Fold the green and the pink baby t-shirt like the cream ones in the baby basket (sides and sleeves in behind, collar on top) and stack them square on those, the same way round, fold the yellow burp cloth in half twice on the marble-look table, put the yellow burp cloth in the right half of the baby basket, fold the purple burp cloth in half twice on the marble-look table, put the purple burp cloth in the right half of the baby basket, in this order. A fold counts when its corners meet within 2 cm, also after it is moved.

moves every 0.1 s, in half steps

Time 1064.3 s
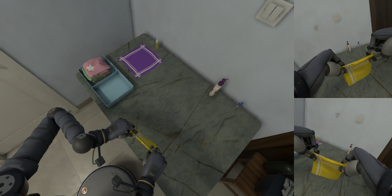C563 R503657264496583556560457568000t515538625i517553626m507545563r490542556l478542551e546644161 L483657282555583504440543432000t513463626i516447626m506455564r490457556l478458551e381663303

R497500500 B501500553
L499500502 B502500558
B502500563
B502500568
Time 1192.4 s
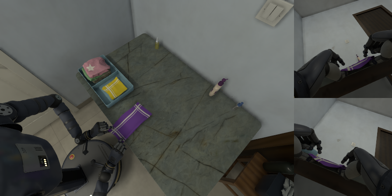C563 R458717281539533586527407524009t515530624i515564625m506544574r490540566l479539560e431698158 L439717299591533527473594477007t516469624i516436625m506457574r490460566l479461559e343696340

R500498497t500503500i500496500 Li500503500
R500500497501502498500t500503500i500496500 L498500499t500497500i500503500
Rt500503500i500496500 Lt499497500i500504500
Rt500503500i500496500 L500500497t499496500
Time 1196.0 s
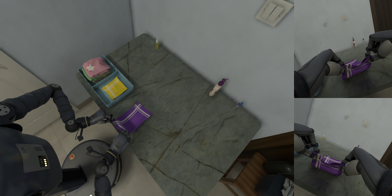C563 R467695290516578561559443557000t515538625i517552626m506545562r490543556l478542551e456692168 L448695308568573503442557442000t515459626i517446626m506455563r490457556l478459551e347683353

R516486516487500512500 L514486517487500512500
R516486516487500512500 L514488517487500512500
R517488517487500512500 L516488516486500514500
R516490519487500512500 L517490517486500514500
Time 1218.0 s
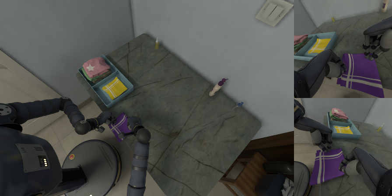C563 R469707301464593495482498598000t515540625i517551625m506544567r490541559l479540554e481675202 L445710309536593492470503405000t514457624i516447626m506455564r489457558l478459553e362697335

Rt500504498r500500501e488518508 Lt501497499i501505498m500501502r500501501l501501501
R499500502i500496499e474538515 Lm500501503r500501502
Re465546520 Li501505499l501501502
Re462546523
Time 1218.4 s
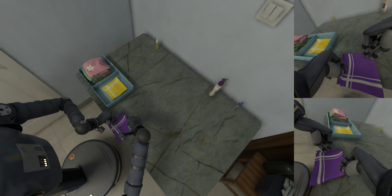C563 R469707301463593495482498598000t514540624i517551626m506544568r490542560l479540554e477682205 L445709309536593492470503405000t514458624i517447626m506456567r490458560l479460554e362697335

Re461544525 Lt501497499m500500501r500500501
Ri501496499e458540528
Rt501503499e457536529
R501496493501508496500t500499499i500501500m500500502r500500501l500500501e468530507 L495496503503504503500t501501500i500499500m500500501r500501501l500500501
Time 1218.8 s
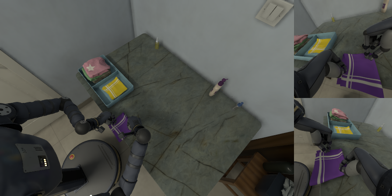C563 R469707301464593496483498599000t514539624i517551625m506544568r490542560l479540555e467691211 L445709309536593492470504405000t514459624i517448626m506456568r490458560l479460555e361696335

R503488484505518494500t501489500i499513501m500500504r500499503l500500502 L491490508507506504500t501512500i499487501m500500504r500501503l501501502
R505484478508522494500t500481500i498524501m500500506r500499505l500500503 L489488509510508503500t500521500i498477501m500500506r500501505l501502503
R505486475508524494500t500482501i498523500r500499505l500500502 L488490508510510503500t500520500i498477500l501501503
R502490476506524492500t500488500i499514499r500500502l500500502 L488490511512510505500l500500502
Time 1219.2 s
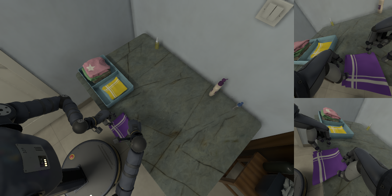C563 R470704296469595507500493600022t515521624i515573626m506544574r490540565l478540557e464695203 L442707311533594497463510407022t515479624i515428627m506456574r490460565l479461558e361695338

R501490474505524494500r500500501 L488490511512508505500r500500501e498484521
R501492474507522495500t500499500 L488492508510508503500t500501500r500500501l500500501
R499494473508522494500 L488494508510508503500i500500499
R497496476506524492500l501499501 L490496505512508505500
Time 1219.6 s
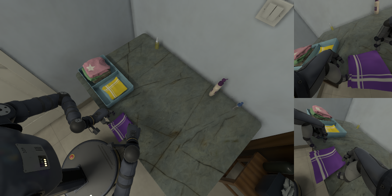C563 R470702291476596517518487598026t515519624i515575626m506544574r490540566l478540558e460697194 L440706313530595503457516411026t515481624i515425625m506456574r490460566l479461559e360692342

R495496481508524494500i500499500 L492498504512508505500i500501500
R494500482509522492500 L494498500511510499500t500499500i500501500
R493502484511520491500 L495500496512510495500
R490500484513518490500 L494500495514510493500
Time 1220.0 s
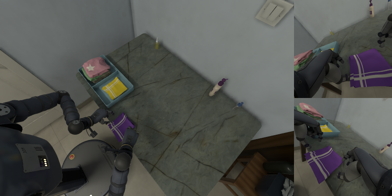C563 R470702288486595528532478592026t515519624i515575626m506544574r490540566l479539559e452701186 L439705313532594510451525416025t515481624i515426625m506456574r490460566l479461559e358690344

R489502485515516492500 L494500495514510493500
R489502485516516490500 L494500495513510490500
R487502484515518489500 L492502494513510490500
R486504486515518489500 L491502492513510490500
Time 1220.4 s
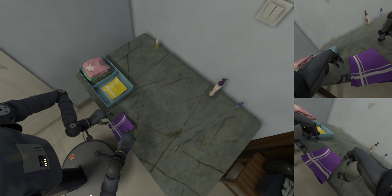C563 R467702285497592540542465584026t515519624i515575626m506544574r490540566l479539559e440704178 L437705312539591517447537424025t515481624i515426625m506456574r490460566l479461559e355690345

R486504486516518490500 L489502491515510489500e487494510
R486504486516518490500 L489502491515510489500
R486504486515516489500 L491500492513510490500
R484504484515516489500 L489500491513510490500
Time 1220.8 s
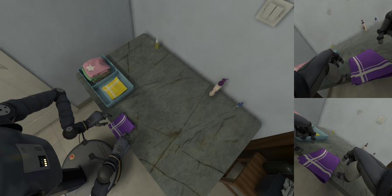C563 R465703282510586550549451573026t515519624i515575626m506544574r490540566l479539559e424707173 L435705311548585523445549433025t515481624i515426625m506456574r490460566l479461559e352689347

R484506484516518490500 L489502491513510490500
R483506486516518490500 L488502490513510490500
R485506487515516489500 L488502490513510490500
R485508487516512487500 L489504491513510488500
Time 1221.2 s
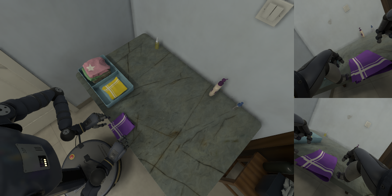C563 R462704279524578558553439559025t515519624i515575626m506544574r490540566l479539559e404706170 L433705309556578528445560443025t515481624i515426625m506456574r490460566l479461559e348688348

R482510487517508489500 L488506490514508483500e483496504
R478512486519506487500 L486510486514508480500e486500501
R476516485520504486500 L486514483514508480500
R476520488519502484500 L487518481514508480500
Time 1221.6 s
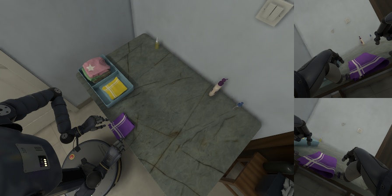C563 R457706276534566567548426548025t515519624i515575626m506544574r490540566l479539559e389701165 L431707305568565532451574454024t515481624i515426625m506456574r490460566l479461559e345689348

R476520491519502484500 L488520480514508480500
R475522495520502486500 L491522479513508482500
R477524496520502486500 L494524479513510482500
R480526499519498487500 L497526482512510479500
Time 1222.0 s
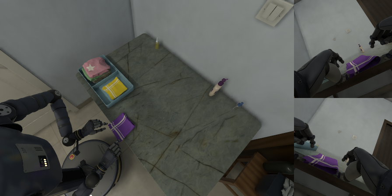C563 R452711275542551575539415535025t515519624i515575626m506544574r490540566l479539559e382698164 L429712301579551533460585465024t515481624i515426625m506456574r490460566l479461559e343691346

R483528501519494487500e522504492 L500528484510512479500
R488528505519490490500e535510493 L503530484509512484500
R489528507515490492500e534512497 L506528487507510485500
R490522505511492493500e528512500 L505524491505508488500
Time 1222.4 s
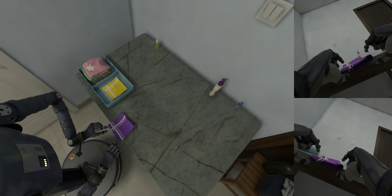C563 R449717276540538584530409527025t515519624i515575626m506544574r490540566l479539559e387699163 L430717298588538529469591473024t515481624i515426625m506456574r490460566l479461559e344693343

R493516505508494496500e520508504 L504518493502506491500
R496510505504496498500e513504503 L501510496501504496500
R499504502501498498500e504502501
R500500500 L500500500
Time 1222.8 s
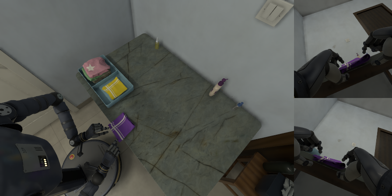C563 R449718277538534586528407525025t515519624i515575626m506544574r490540566l479539559e390700163 L431719297590535527471592475024t515481624i515426625m506456574r490460566l479461559e345694342

hold
hold
R502500501 L503500503
R503500503 L505500504
R506498505 L509500505
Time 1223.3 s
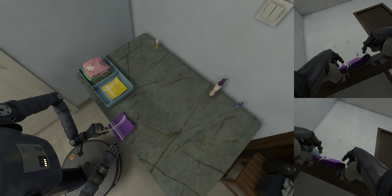C563 R449718277538534586528407525025t515519624i515575626m506544574r490540566l479539559e390701164 L431719297590535527471592475024t515481624i515426625m506456574r490460566l479461559e345694342

R509498508 L512500507501500498500
R511498509 L514498509e513494506
R512498510 L514498512
R515498510 L515498513
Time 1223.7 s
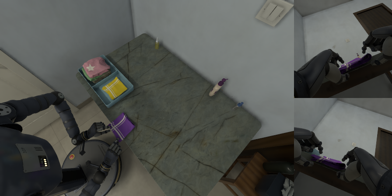C563 R451718279538534586528407525025t515519624i515575626m506544574r490540566l479539559e392702165 L434719299590534527472593475024t515481624i515426625m506456574r490460566l479461559e347693343

R514498512 L514500512
R514498512 L514498512
R514498512 L514496512
R512498510 L514496512
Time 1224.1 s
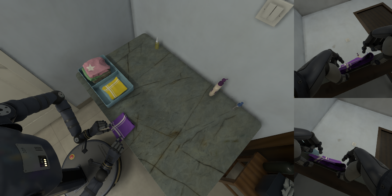C563 R455717282538534586528407525025t515519624i515575626m506544574r490540566l479539559e394704167 L437719302590534527472593475024t515481624i515426625m506456574r490460566l479461559e348692344

R511498509 L512496510
R508498506 L508498506
R506498505 L505498504
L503498503
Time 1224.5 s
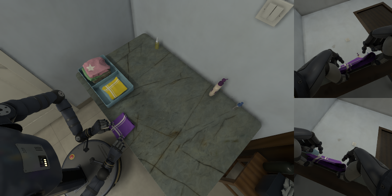C563 R456717284538534586528407525025t515519624i515575626m506544574r490540566l479539559e396705169 L439718303590534527472593475024t515481624i515426625m506456574r490460566l479461559e349691345

R502500501
hold
hold
R498500499t500503500i500496500 Lt500497500i500502500
Rt500505500i500494500 L498498499500502500500t500495500i500505500
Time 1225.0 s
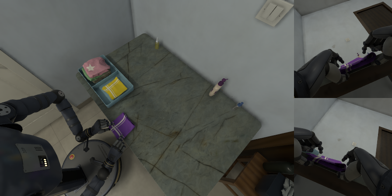C563 R456717284538534586528407525023t515520624i515573626m506544574r490540566l479539559e396705169 L439718304590534527472593475023t515479624i515427625m506456574r490460566l479461559e349691345

R498500499t500505500i500494500 Lt500495500
R498498499t500505500i500494500 L498498499t500495500i500505500
R498498499t500504500i500494500 L498498499t500496500i500505500
R498500499t500504500i500494500 L497498497t500496500i500505500
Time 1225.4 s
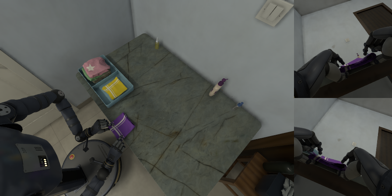C563 R456717283538534586528407525014t515526625i515565626m506544574r490540566l479539559e396705169 L439717303590534527472593475014t515474625i515433625m506456574r490460566l479461559e349691345

R498500499t500505500i500493500 Lt500495500i500505500
R498500499t500505500i500493500 L498500499t500495500i500505500
R498498499t500505500i501493500 L498498499t500495500i500505500
R498498499t500505500i501493500 L498498499t500495500i500505500
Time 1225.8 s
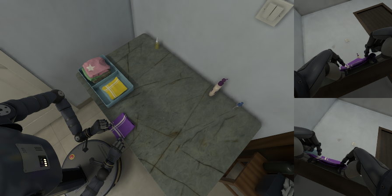C563 R456716283538534586528407525004t515532625i516557626m506544574r490540566l479539559e395705168 L439717303590534527472593475005t515468625i516439626m506456574r490460566l479461559e348691345

Rt500505500i501493499 L498498499t500495500i501505500
R498500499t500505500i501492499 L498498499t500495500i501505500
Rt500506500i501493498 Lt500495500i501505500
Rt500506499 Lt500495500i500505500
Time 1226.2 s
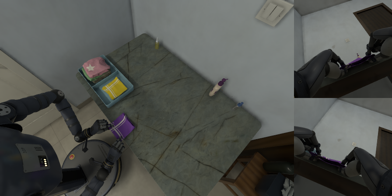C563 R456716283538534586528407525000t515535625i517551626m506544574r490540566l479539559e395704168 L438717303590534527472593475000t515463625i516444626m506456574r490460566l479461559e348691345

Rt500506499i500498499 Lt500494500i501506500
Rt500511497i501492497 Lt500493500i501507499
Rt501517494i503485494m500500497r500500497l500500498 Lt500491499i501509498
Rt502523492i504480491 Lt500493498
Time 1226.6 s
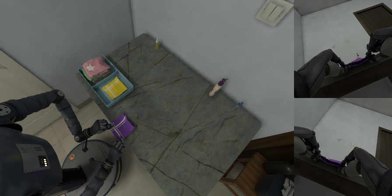C563 R456716283538534586528407525000t516535625i519550625m506544572r490540564l479539558e395704168 L438717303590534527472593475000t515462626i516445627m506456574r490460566l479461559e348691345

Ri503480491m500500497r500500497l501500497 Lt501486495i502515495m500500498r500500498l500499499
Rm500500497r500500497 Lt502480492i504521492m500500497r500500497l501500497
Rm500500497l501501498 Lt502477491i504522491m500500497l501499497
Rm500500497r500500497l500500498 Lm500500497r500500497
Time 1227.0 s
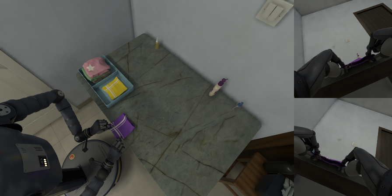C563 R456717283538534586528407525000t515537625i517552626m506544569r490540561l479540555e395704168 L438717303590534527472593476000t515462626i516446626m506456571r490460563l479461557e348691346

Rm500500497l500500498 Lm500500497r500500497l501499498
Rm500500497r500501497l500500498 Lm500500497l500500498
R500498500m500500497l500501498 L498500499m500500497r500500497l500500498
R500494500499500502500m500500497r500501498l500501498 L498496499499500502500m500500497l500500498
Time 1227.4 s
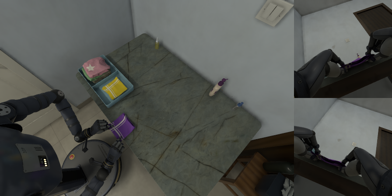C563 R456716283538535586528407525000t515537625i517552626m506544565r490541558l479540553e395704168 L438717303590534527472593475000t515462626i516446626m506456567r490460560l479460554e348691345

R501490498496500502500m500501498r500501498 L500492500497500503500m500500497r500499497l500499498
R501486498495500503500m500501498l500501499 L500486500496500505500m500500497l500499498
R500482500495500506500r500501499l500501499 L500480500495500506500r500499498l500499498
R500478500494500508500r499501499 L502476501494500508500m500499498r500499498
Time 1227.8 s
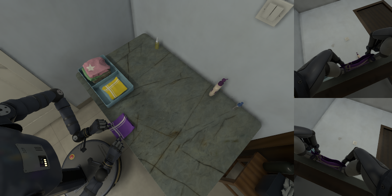C563 R456713283537539584532410528000t515537625i517552626m506545563r490542557l478542551e395704167 L438713302588539525468591472000t515462626i516446626m506456564r490459557l478459552e347690347

R503476503492502509500 L503476505492500509500l500499499e500484516
R506476505492502509500r500501499 L505476507492500509500r500499499e501482517
R508478506492500509500 L506478505492500509500r500499499
R509478508492500509500 L508478506492500509500
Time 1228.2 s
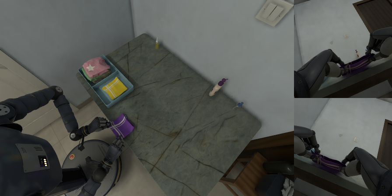C563 R457708284534547581538414534000t515537625i517552626m506545562r490543556l478542551e394703167 L439709304585547523462586467000t515462626i516446626m506455563r490458556l478458551e347686350

R509478508492500509500 L509478508491500511500
R509478508492500509500 L511478509491500511500
R511480509492500509500 L511480509492500509500
R511480509492500509500 L511480509492500509500
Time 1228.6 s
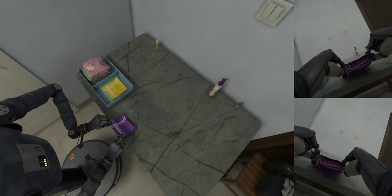C563 R459704286531554578544419539000t515537625i517552626m506545562r490543556l478542551e396705169 L442704305581555519455581461000t515462626i516446626m506455563r490457556l478458551e347683352

R509480508491500511500 L511480509491500508500
R509482508491500511500 L509480511491500508500
R511482509492500509500 L508482509492500509500
R511482509492500509500 L511482509492500509500e510482513
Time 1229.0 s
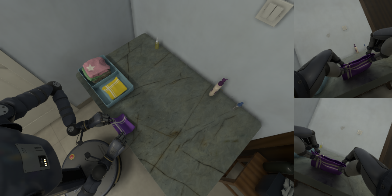C563 R461700288526561574550425544000t515537625i517552626m506545562r490543556l478542551e398707173 L444700307578561515450575456000t515462626i516446626m506455563r490457556l478458551e347681355

R511482509492500509500 L511484509492500509500
R511484509494500508500 L509486508492500509500
R508488506495500506500 L508488506494500508500
R506492505493500505500 L506490505496500505500
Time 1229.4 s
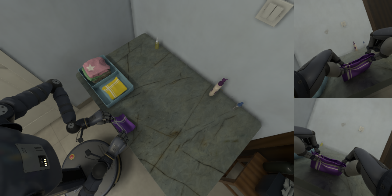C563 R463697289522566571554431548000t515537625i517552626m506545562r490543556l478542551e402709177 L445698309574567512445569452000t515462626i516446626m506455563r490457556l478458551e349677357

R505494504e519504505 L505494504497500503500
R502496501499500502500
hold
hold
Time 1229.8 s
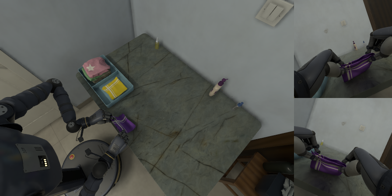C563 R463697289522568570555432549000t515537625i517552626m506545562r490543556l478542551e404709178 L446697309573567511445568452000t515462626i516446626m506455563r490457556l478458551e350677357

R503496503499500502500 L503496503499500502500
R506492505497500503500e523504507 L506490505497500503500
R511486509495500506500e537506512 L511484509495500506500
R514482512492500509500e543508523 L514478512492500509500
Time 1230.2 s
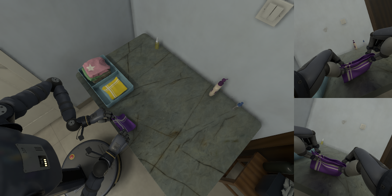C563 R465695291519570568557435550000t515537625i517552626m506545562r490543556l478542551e409710180 L448695311571570509442565450000t515462626i516446626m506455563r490457556l478458551e350675358

R515476513491500511500e547508531 L514474514491500511500
R517472514491500511500e558506533 L516472516491500511500
R517470514491500511500e569502532 L517470514491500511500
R515470513491500511500e566500537 L515468513491500511500
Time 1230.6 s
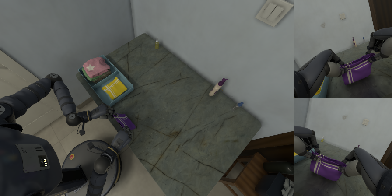C563 R468689294513576563562444555000t515537625i517552626m506545562r490543556l478542551e421711187 L451689314565576504437556446000t515462626i516446626m506455563r490457556l478458551e353669361

R514468512492500509500e550498543 L514466512492500509500
R512468510494500508500 L512466513494500508500
R512466510495500506500 L512466510495500506500
R512466510495500506500 L511466509495500506500
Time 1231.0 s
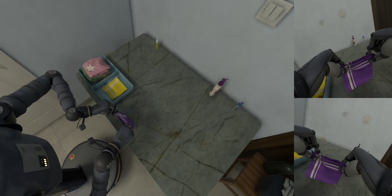C563 R471682296509580560565450557000t515537625i517552626m506545562r490543556l478542551e431711196 L453681316560580500434549443000t515462626i516446626m506455563r490457556l478458551e356664364

R511466509495500506500e554486532 L511466509495500506500
R511466509493500505500e564478523 L511466509496500505500
R509466508495500503500e555480525 L509466508496500505500
R509464505497500503500 L508464506
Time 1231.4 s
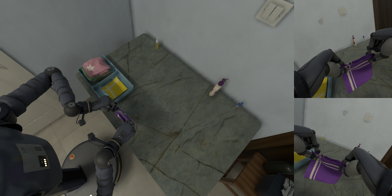C563 R473674298506582556567455559000t515537625i517552626m506545562r490543556l478542551e443707203 L456674318557582498433545441000t515462626i516446626m506455563r490457556l478458551e358658365

R508464506497500503500 L508464506499500502500e512472507
R508466506 L506466508497500503500
R506470505499500502500 L505470507
R503472503 L505472504499500502500
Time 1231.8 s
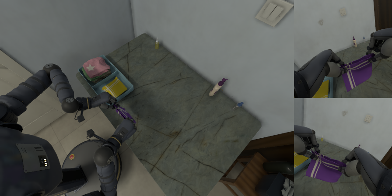C563 R474667299504583555568457559000t515537625i517552626m506545562r490543556l478542551e449704210 L457667319556583496432543441000t515462626i516446626m506455563r490457556l478458551e361653367

R503478503499500502500 L503478503
R502484501 L502486501
L500494500
R500498500
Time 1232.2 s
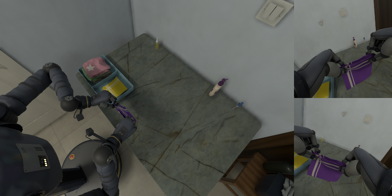C563 R475664299504583555568457560000t515537625i517552626m506545562r490543556l478542551e452702213 L457664319555583496432543441000t515462626i516446626m506455563r490457556l478458551e362651367

hold
hold
hold
hold
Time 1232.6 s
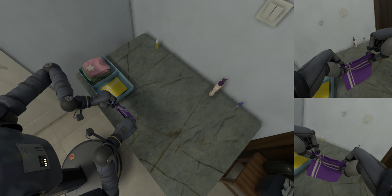C563 R475665299504583555568457560000t515537625i517552626m506545562r490543556l478542551e452702213 L457664319555583496432543441000t515462626i516446626m506455563r490457556l478458551e362651367

B504500506
B515500520
R502500504 L502500504499500502500 B528501539
R505504510499500502500 L502504510 B537502553
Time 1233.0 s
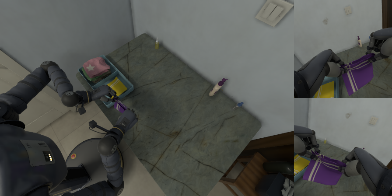C563 R475664313500583556563457565000t515537625i517552626m506545562r490543556l478542551e458702223 L456664332555583501437543435000t515462626i516446626m506455563r490457556l478458551e358651371

R502504510 B541502557
B538502551
B530501540
B517501522
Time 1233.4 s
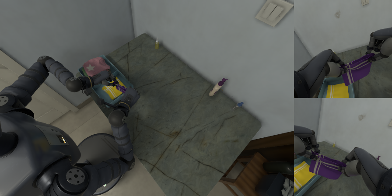C563 R474665340491584554553458573000t515537625i517552626m506545562r490543556l478542551e470702249 L452665356554584508446542427000t515462626i517446626m506455563r490457556l478458551e349651379

L500496494
R499496492 L501496493
hold
hold
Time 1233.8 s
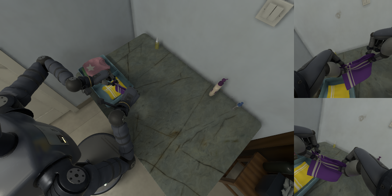C563 R474664339491583555553458573000t515537625i517552626m506545562r490543556l478542551e471702251 L452664355555583508447542427000t515462626i517446626m506455563r490457556l478458551e349651380

hold
hold
hold
hold
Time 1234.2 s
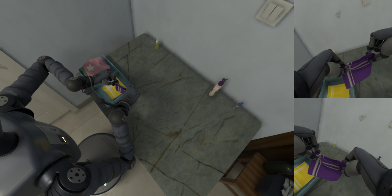C563 R474664340491583554553458573000t515537625i517552626m506545562r490543556l478542551e471702251 L453664355554583508447542427000t515462626i517446626m506455563r490457556l478458551e349651380

hold
hold
hold
hold
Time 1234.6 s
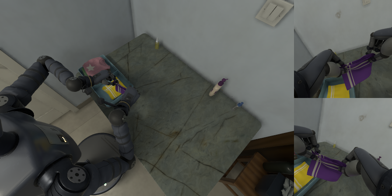C563 R474664340491583554553458573000t515537625i517552626m506545562r490543556l478542551e471702251 L453664355554583508447542427000t515462626i517446626m506455563r490457556l478458551e349651380

hold
hold
hold
hold
